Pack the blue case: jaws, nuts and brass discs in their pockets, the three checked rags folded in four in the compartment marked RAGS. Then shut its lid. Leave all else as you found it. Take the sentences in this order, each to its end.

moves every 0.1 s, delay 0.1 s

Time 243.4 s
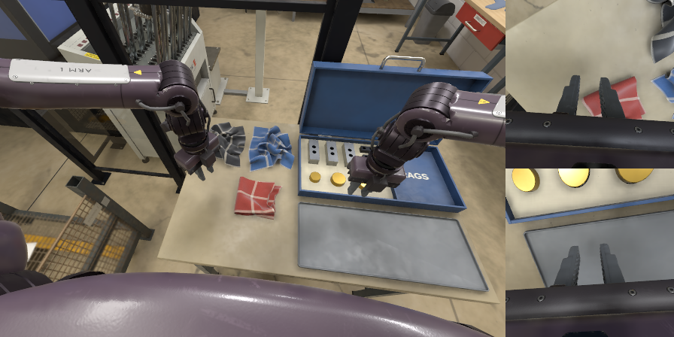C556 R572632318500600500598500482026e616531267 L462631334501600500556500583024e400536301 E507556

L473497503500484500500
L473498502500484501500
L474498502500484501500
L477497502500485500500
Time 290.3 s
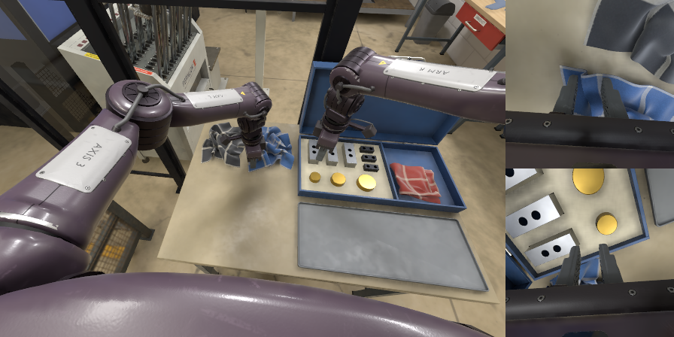C556 R554634353500600500457500410023e591540293 L499661365501600500483500599029e452560316 E507556

L499502498500500500521
hold
hold
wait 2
L498501498
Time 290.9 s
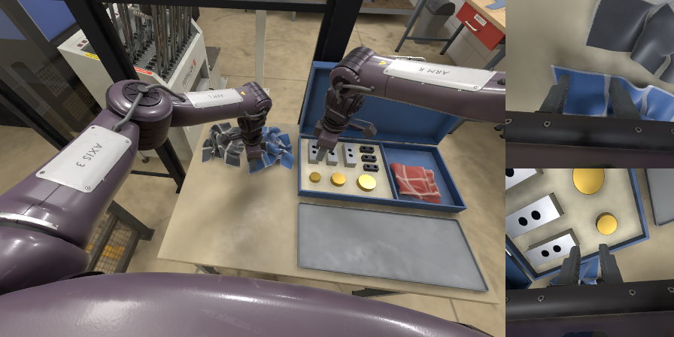C556 R554634353500600500457500410023e591540293 L499661365501600500483500599050e452560316 E507556

L498500498
L499500498
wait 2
L499496498
L499493497500500500490
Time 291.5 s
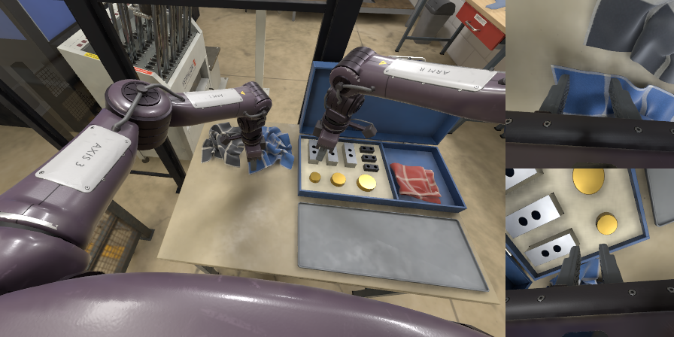C556 R554634353500600500457500410023e591540293 L498661365501600500483500599050e451560315 E507556

L499492492500500500487
L499494485500500500474
L499497483
L499499484
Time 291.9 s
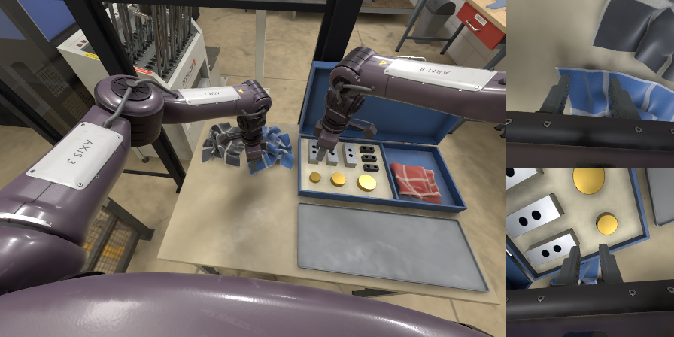C556 R554634353500600500457500410023e591540293 L498659361500600500483500599035e446558316 E507556

L500501490
L500502496
L500503498
L499503498
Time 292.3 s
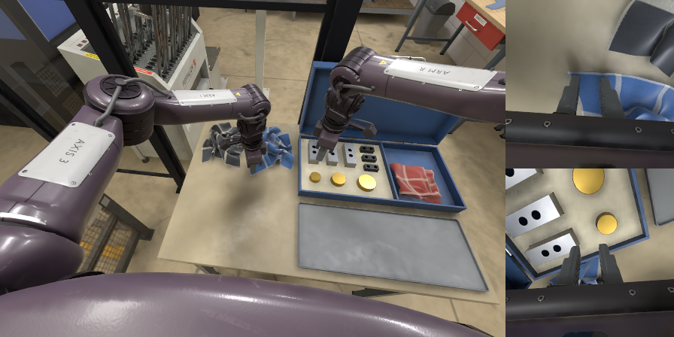C556 R554634353500600500457500410023e591540293 L499659358500600500483500599024e445558316 E507556

L499503499
L499502499
hold
hold
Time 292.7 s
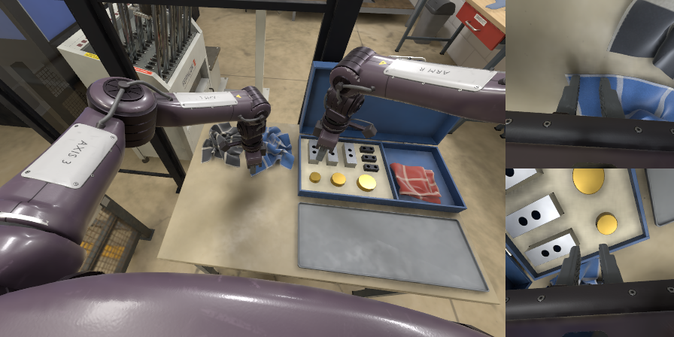C556 R554634353500600500457500410023e591540293 L498661358500600500483500599024e445559316 E507556

hold
L499501499
hold
hold
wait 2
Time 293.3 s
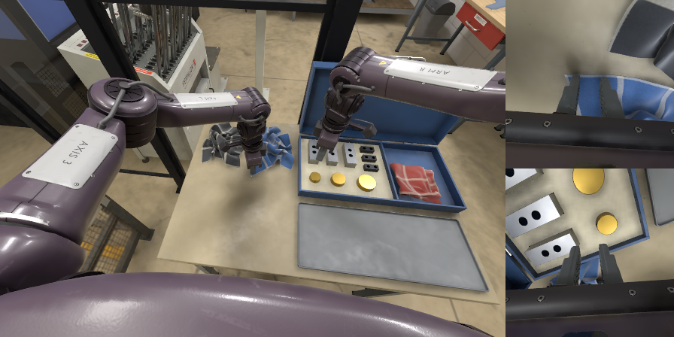C556 R554634353500600500457500410023e591540293 L498661358500600500483500599024e446559316 E507556

L499501498
hold
L499500499500500500490
L499500499500500500490
L499500498500500500490
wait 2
L499501499500500500491
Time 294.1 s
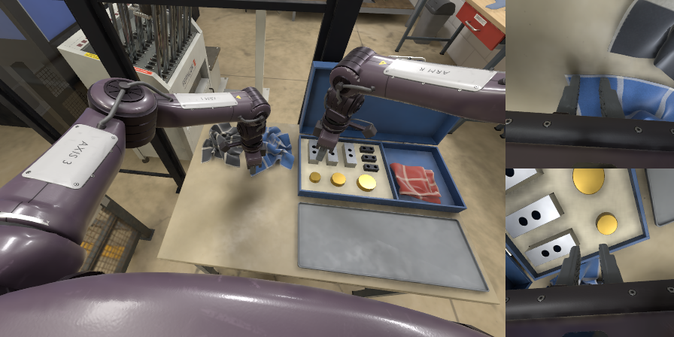C556 R554634353500600500457500410023e591540293 L498661358500600500483500599015e445559316 E507556

L499500499500500500493
L499500499500500500493
L499500499500500500494
hold
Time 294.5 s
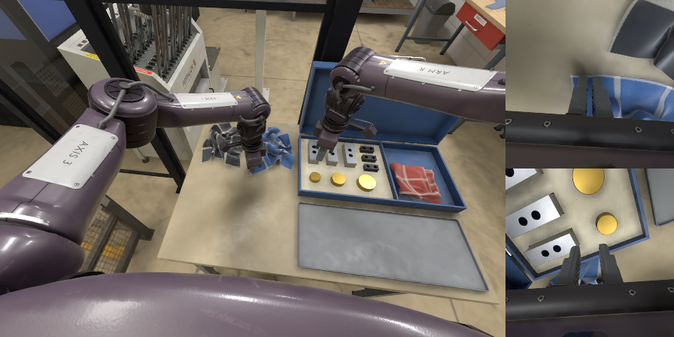C556 R554634353500600500457500410023e591540293 L498661358500600500483500599006e446559316 E507556

hold
hold
L500500498500500500495
hold
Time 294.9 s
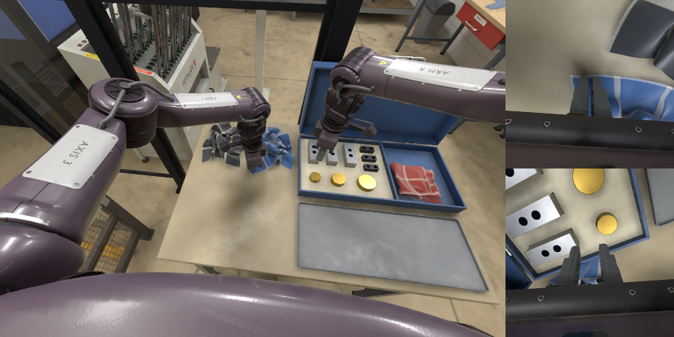C556 R554634353500600500457500410023e591540293 L498661358500600500483500599000e446559316 E507556

hold
L499500499
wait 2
L499497499
L499495499500500500514
L500495499500500500513
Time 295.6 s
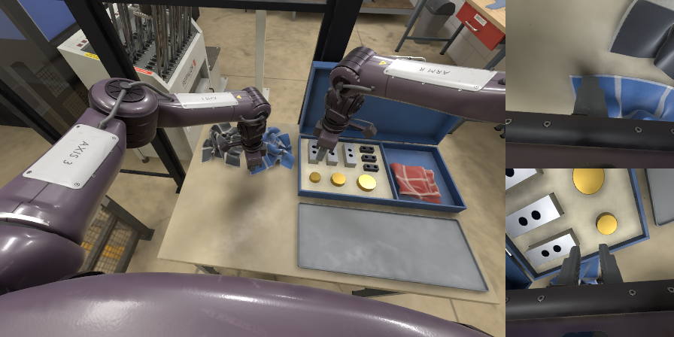C556 R554634353500600500457500410023e591540293 L498661358500600500484500599000e446559316 E507556

L501496499500500499526
L502498499
L501499499
L501500498
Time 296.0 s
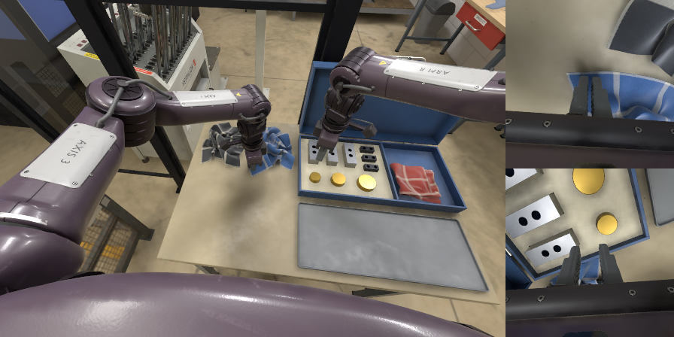C556 R554634353500600500457500410023e591540293 L499660358501600500484501599019e446559316 E507556

hold
L499501499
L499502499
hold
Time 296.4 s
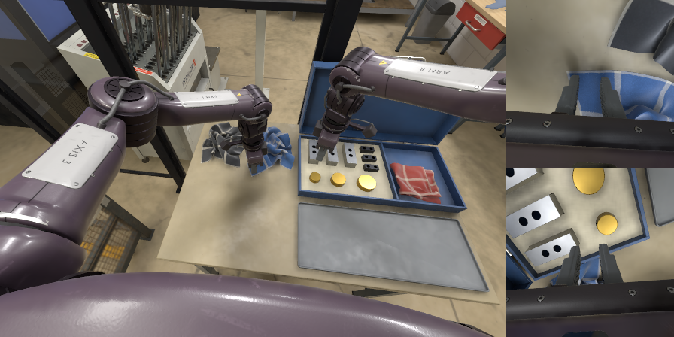C556 R554634353500600500457500410023e591540293 L499660358501600500484501599026e446559316 E507556

hold
hold
L499499498
L499501495
L500502495
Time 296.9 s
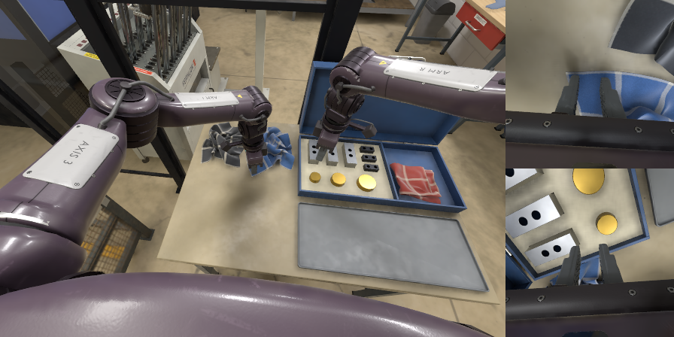C556 R554634353500600500457500410023e591540293 L499661357501600500483501599026e446559316 E507556

L500503497
L500503498
L499504498
hold
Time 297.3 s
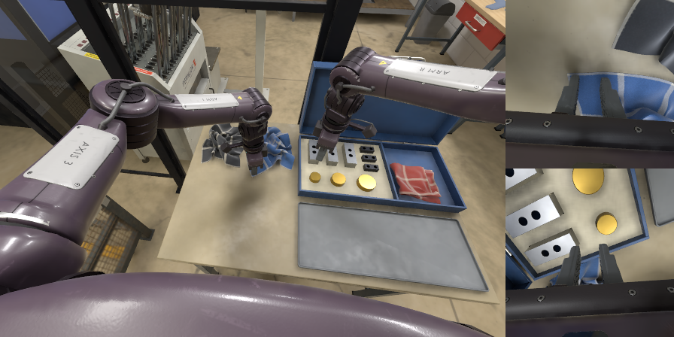C556 R554634353500600500457500410023e591540293 L500661357501600500483500599026e446560316 E507556

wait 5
L499503498500500500490
L499503498500500500490
L499504498500500500490
hold
L499503498
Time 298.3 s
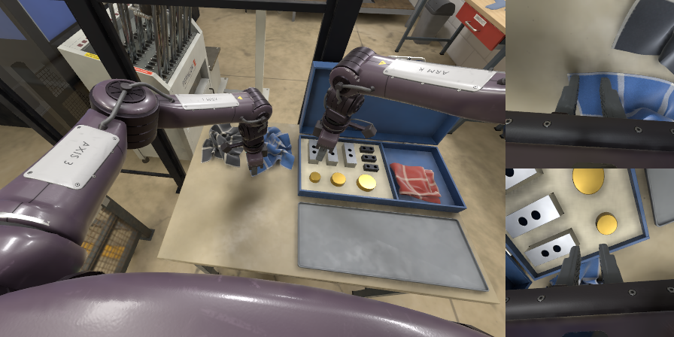C556 R554634353500600500457500410023e591540293 L500661357501600500483500599023e446560316 E507556

L499503498500500500492
L499504498500500500492
L499504498499500500492
L499503498
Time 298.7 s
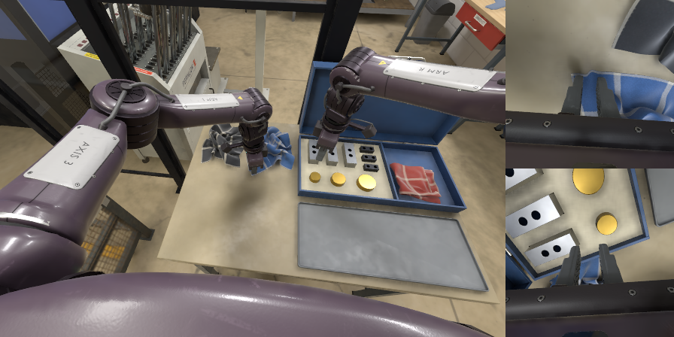C556 R554634353500600500457500410023e591540293 L500661357501600500483500599012e447560316 E507556

L499503498500500500495
L499504498
hold
L499503498
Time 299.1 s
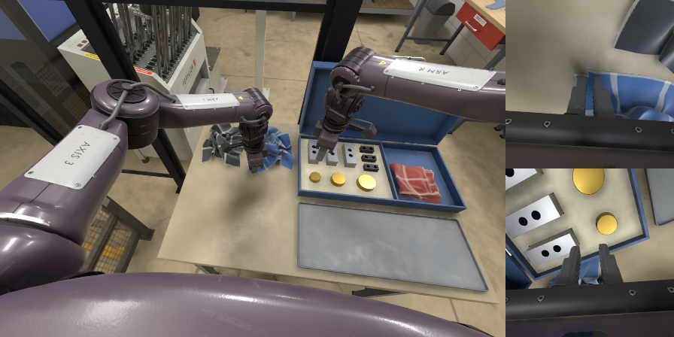C556 R554634353500600500457500410023e591540293 L500661357501600500483500599005e446560316 E507556

hold
hold
L498504498
hold
L498503498
hold
L498504498
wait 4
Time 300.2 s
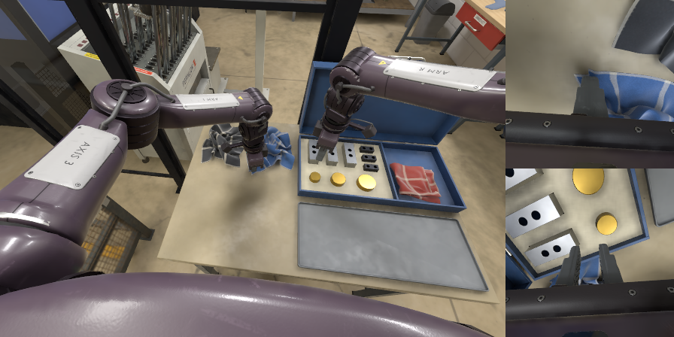C556 R554634353500600500457500410023e591540293 L500661357501600500483500599000e446560316 E507556

hold
hold
L498503498
hold
L498504498
hold
hold
hold
hold
L498503498
hold
L498504498
hold
hold
hold
L498503498
hold
L498504498
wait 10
L498500498
L498496498500500500516
